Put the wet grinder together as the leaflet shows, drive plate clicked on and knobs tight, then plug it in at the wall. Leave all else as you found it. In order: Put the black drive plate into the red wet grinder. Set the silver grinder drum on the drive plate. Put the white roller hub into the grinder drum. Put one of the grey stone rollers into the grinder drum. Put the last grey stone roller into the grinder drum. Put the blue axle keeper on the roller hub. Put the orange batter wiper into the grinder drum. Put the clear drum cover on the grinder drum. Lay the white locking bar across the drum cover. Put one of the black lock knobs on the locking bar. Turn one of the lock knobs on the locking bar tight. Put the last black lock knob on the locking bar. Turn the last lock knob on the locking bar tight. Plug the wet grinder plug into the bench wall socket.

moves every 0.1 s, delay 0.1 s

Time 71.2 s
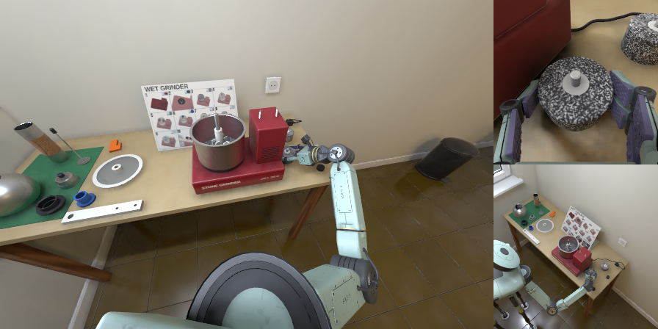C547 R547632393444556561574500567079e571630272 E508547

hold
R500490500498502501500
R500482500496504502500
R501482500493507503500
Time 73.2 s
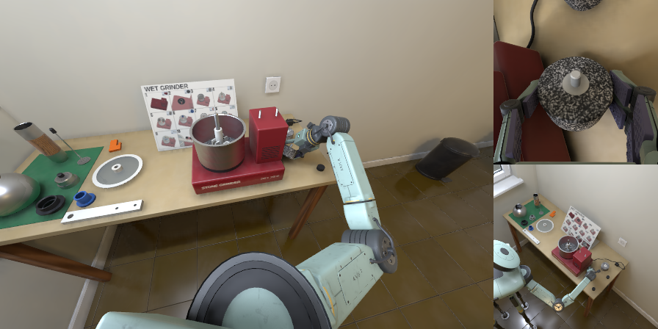C547 R548626393462583542585549480079e577611285 E508547

R501497500488512505500
R500498499488512505500
R500498499489512505500
R500498500488512505500
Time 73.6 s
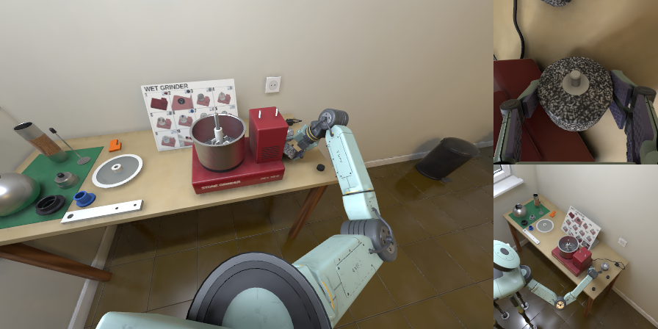C547 R549626393462587533575549456079e577607289 E508547

R501497500488512505500
R501497500488512505500
R501498499488512505500
R500497500488512505500
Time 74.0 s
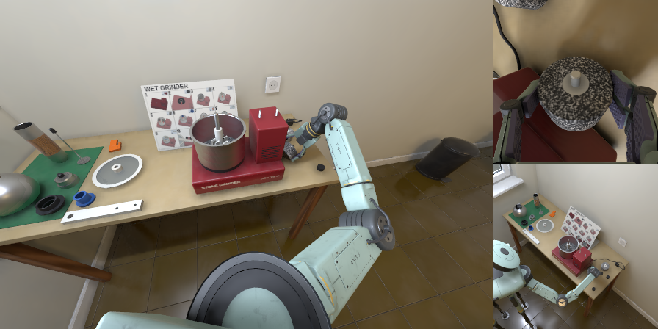C547 R549626393461589524561544434079e575603294 E508547

R500497500488512505500
R500497500488512505500
R500497499488512505500
R501497499489512505500
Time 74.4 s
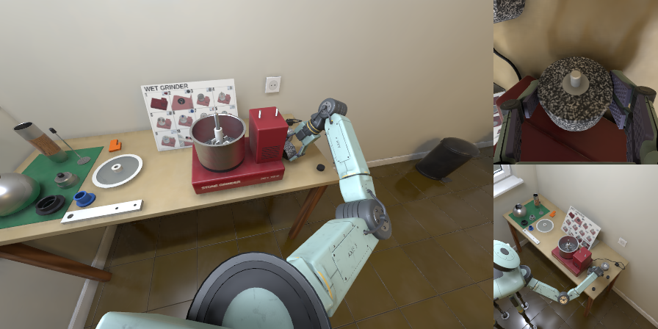C547 R549625393458589516546536419079e574600298 E508547

R500498500489512506500
R500498500488512506500
R500497500488511505500
R500497500488511505500e498486507
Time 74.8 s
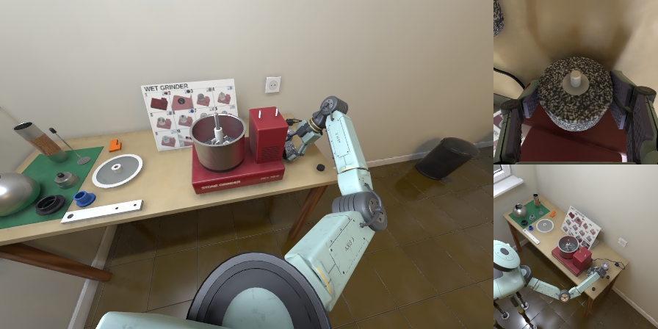C547 R549625393452588507527523407079e572598302 E508547

R501497500488512505500
R501497500488512505500
R500498500489511505500
R500501500492509503500
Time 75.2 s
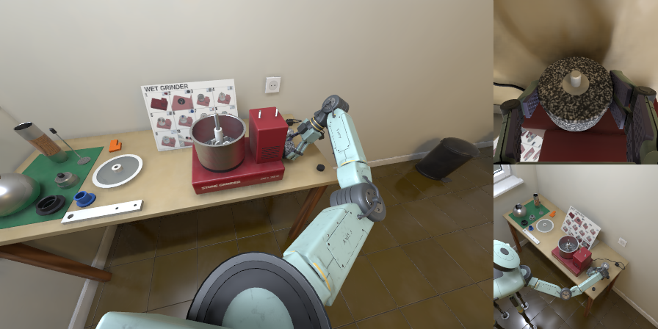C547 R549625393446584500507505400079e570593306 E508547

R500504499495505502500
R500506499
R501506500
R501503500500500500500
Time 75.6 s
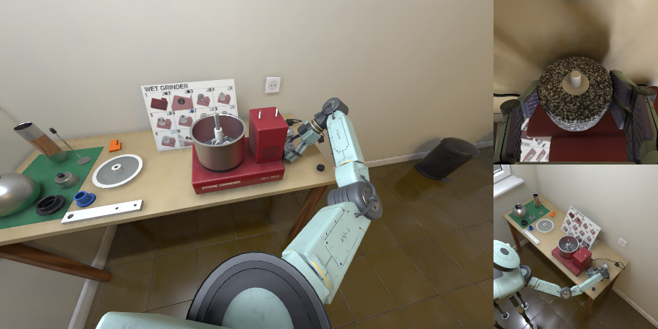C547 R549628393444583499503500400079e569594306 E508547

hold
hold
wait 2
R500500500500500500512
hold
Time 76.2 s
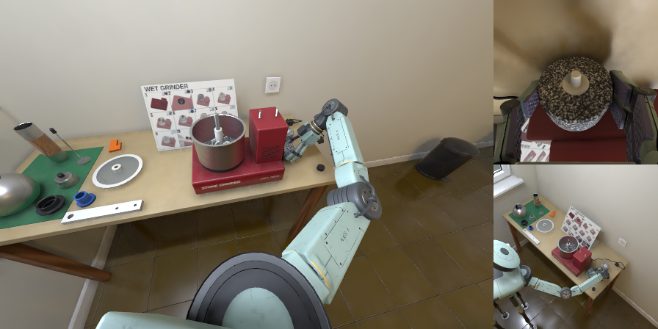C547 R549629393444583499502500400080e569595307 E508547

hold
hold
hold
hold
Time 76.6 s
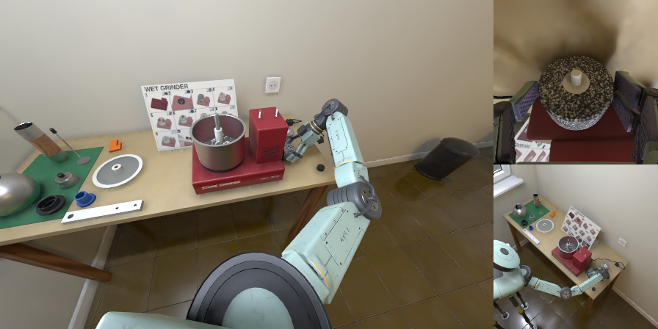C547 R549628394444583499502500400091e569595307 E508547

R500500500500500497500
R500499500500500491500
R500498500500500486500
R501498500501500484500
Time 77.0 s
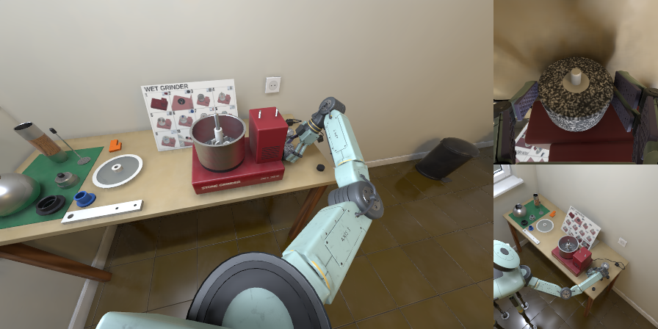C547 R549628393452588499502500400091e570594306 E508547

R501498500501500484500
R501499500500500485500
R501499501500500485500
R501499501501500485500
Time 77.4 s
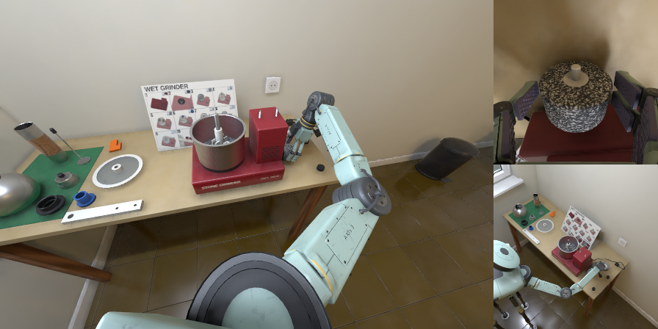C547 R549628394474597499502500400091e571589306 E508547

R501499500501500484500e502483501
R501500500500500485500e501479502
R501499500500500489500
hold
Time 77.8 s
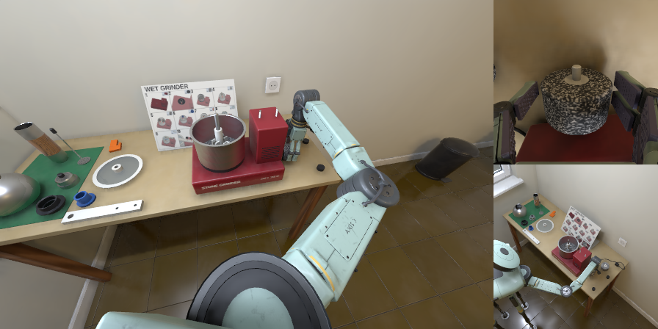C547 R550628394496600500502500400091e571583307 E508547

R500500500
hold
R499500500500500500476
R500500500
hold
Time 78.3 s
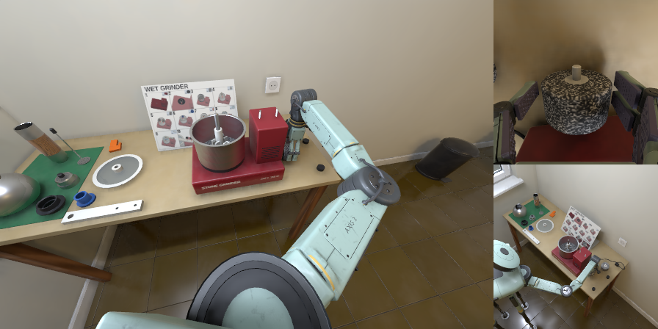C547 R550627394499600500502500400090e571581307 E508547

hold
hold
hold
hold
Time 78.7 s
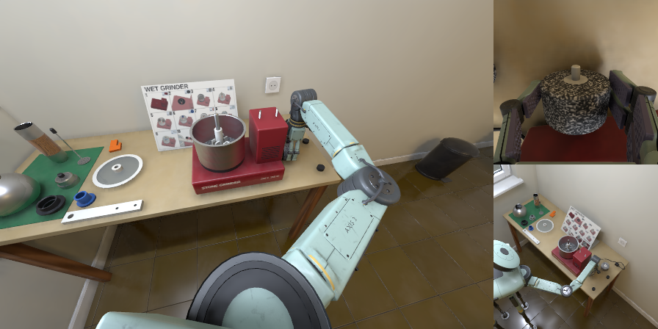C547 R550627394499600500502500400079e571581307 E508547

hold
hold
hold
R500489499
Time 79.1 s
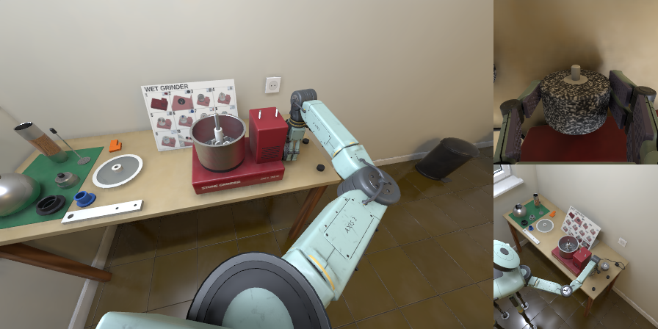C547 R550627394499600500502500400079e571581307 E508547

R501477496500499500500
R504465488500497500500e508470491
R508458478499496500500e513456481
R510455472499495500500e514453475
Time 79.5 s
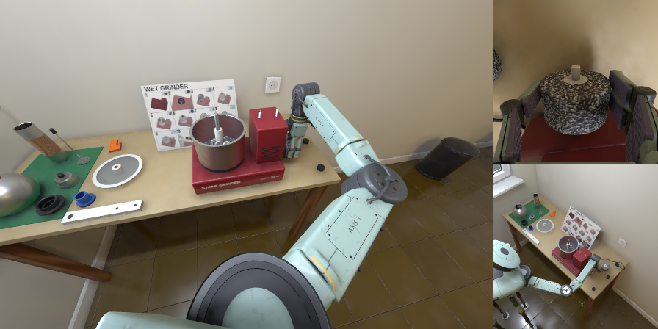C547 R550620391499600500505500400079e573576305 E508547

R510457470498494500500e511458474
R510456470498494500500e508456472
R510456469498494500500e506463473
R508456469498494500500
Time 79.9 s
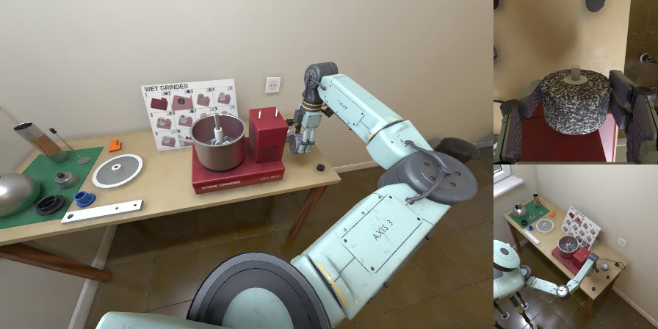C547 R555599377500600498514498401079e578553291 E508547

R505456468498493499500
R499458467498492499500
R492459466498492500500
R482464467498492500500
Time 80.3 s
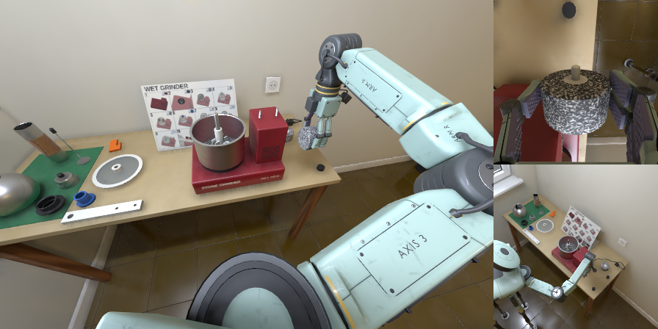C547 R556581363502600496525495403079e580543281 E508547

R473468468498492500500
R465474469498492499500
R460479471498492500500
R456485475498492500500
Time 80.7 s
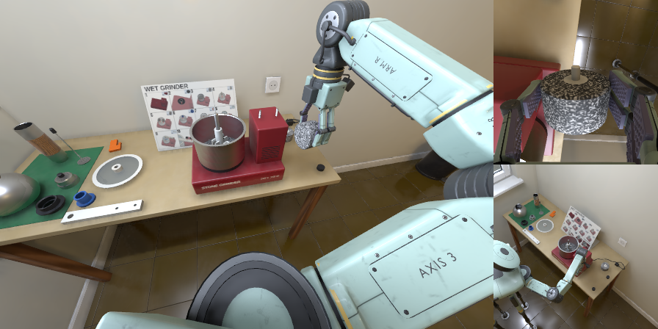C547 R546571351503600494534493406079e579538277 E508547

R454489478498493500500
R455493482498494500500e492492511
R457495484498494500500e492496515
R456497486498494501500e490498520
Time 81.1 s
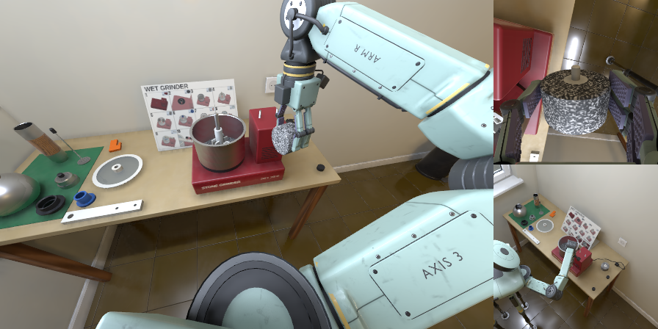C547 R524566340506600492545490411079e575533280 E508547

R453498487498494500500e486495522
R449498489499493500500
R447497491499493500500
R448497495498493500500e474495535
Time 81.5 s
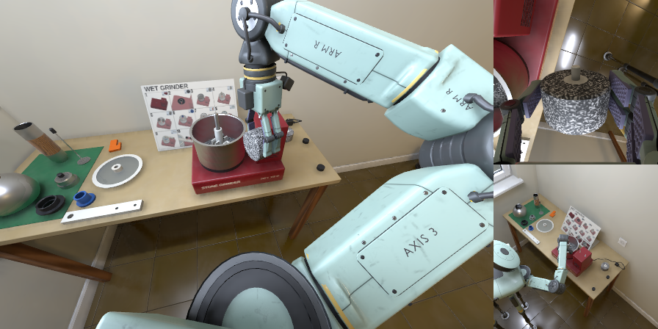C547 R506566336507599491552489416079e570530287 E508547

R448498501498492500500e470504544
R450499512498492500500e465502542
R455498521498492500500
R464497533499492500500
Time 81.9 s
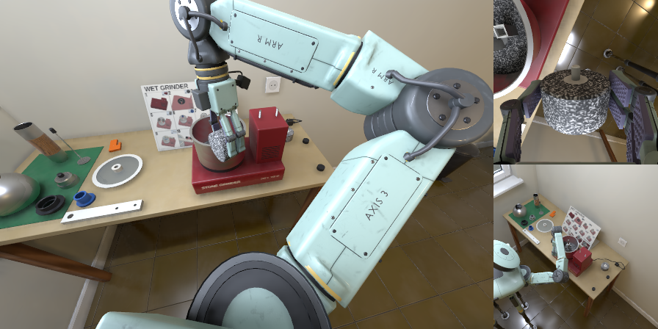C547 R484566337509599489561485422079e556529304 E508547

R473498543500493500500
R480499547499494500500
R484499546499494500500
R488498539500495500500
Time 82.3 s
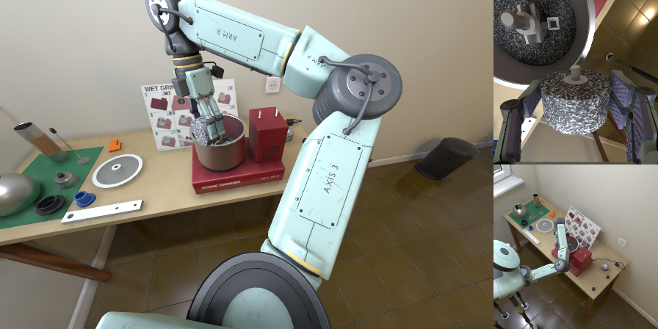C547 R470566356512598486570482431079e536530319 E508547

R491498530501497500500
R496498517
R500499506501499501500
hold
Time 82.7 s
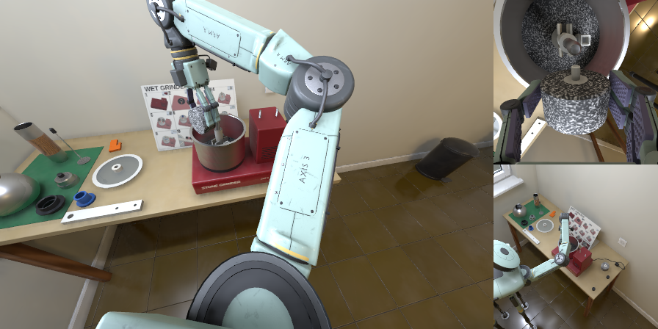C547 R467566366512598487573482434079e530531323 E508547

R501498500500500500500
hold
R500499500
R501507499
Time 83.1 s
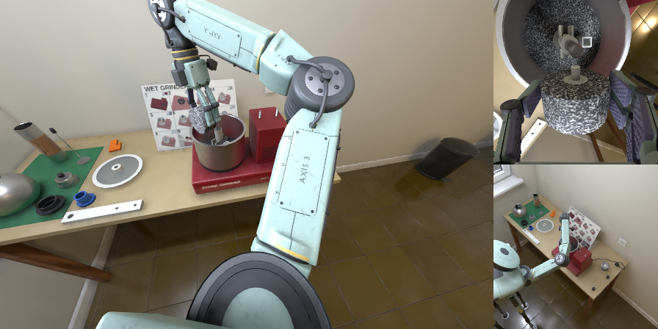C547 R467566366512599488573483434079e530531323 E508547

R501516498500499500500
R500525499
R499531500
R499533500499500500500e507518507
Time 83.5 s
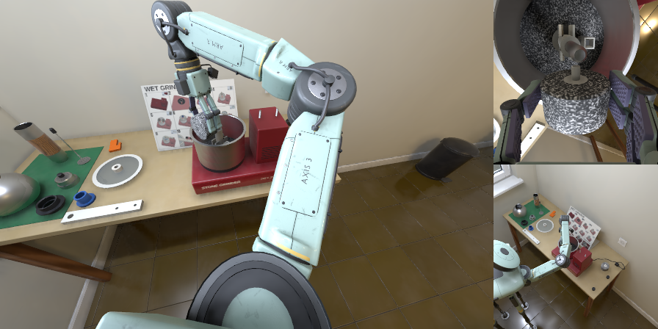C547 R467575366512599488574483435079e533536324 E508547

R500529500
R500524499
R500516499
R500507500
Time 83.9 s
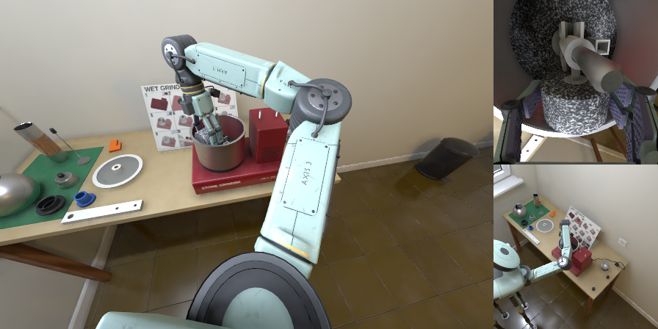C547 R467587366513598487574482435079e535541326 E508547

hold
hold
hold
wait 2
R500500499
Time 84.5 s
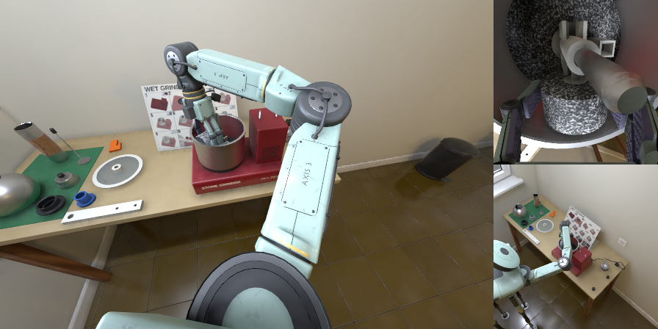C547 R467590366512598487574482435079e535542326 E508547

R500503499
R500504500
R500503500
R500503500
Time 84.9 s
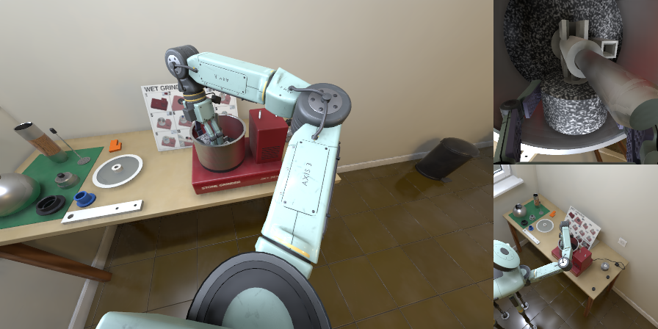C547 R467592366513598487574482435079e536543326 E508547

R500503500
R500503500
R500503500
R500503500
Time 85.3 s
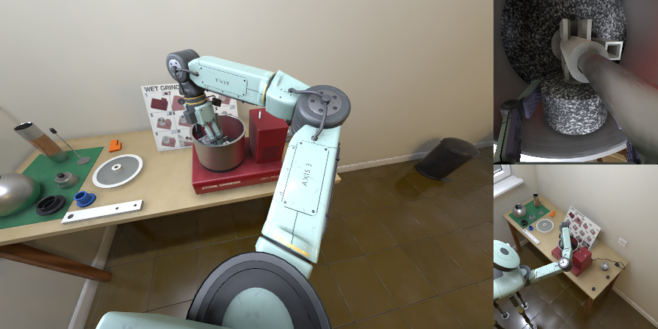C547 R467594366512598487574482435079e536544326 E508547

R500504500
R500504500
R500503499
R499503499
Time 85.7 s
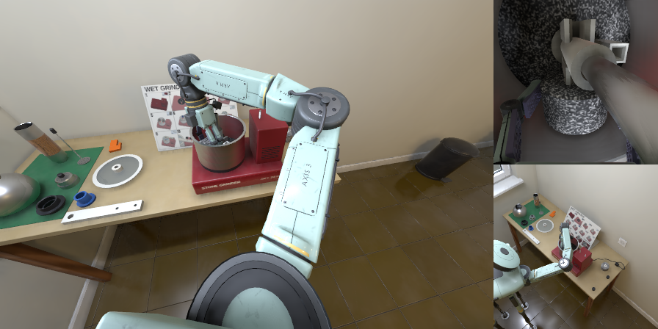C547 R467597366513598487574482435079e536545327 E508547

R499503500
R500501500
hold
hold
R500498500
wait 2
